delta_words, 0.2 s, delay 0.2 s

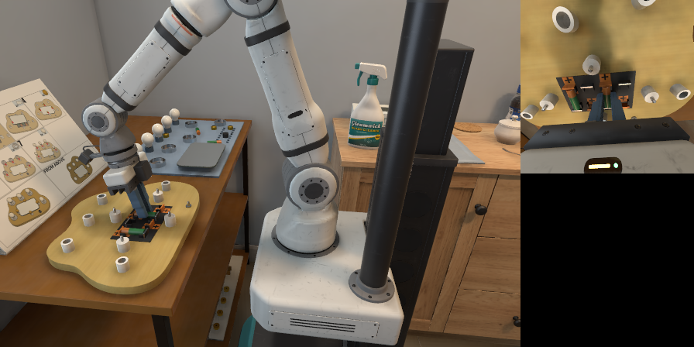R -264 439 667, 21 98 -3, 12 1 99, 13. Base. Camera 1261, 0 46 89, 100 0 0

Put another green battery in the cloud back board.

R down 1 open 15 B500500500
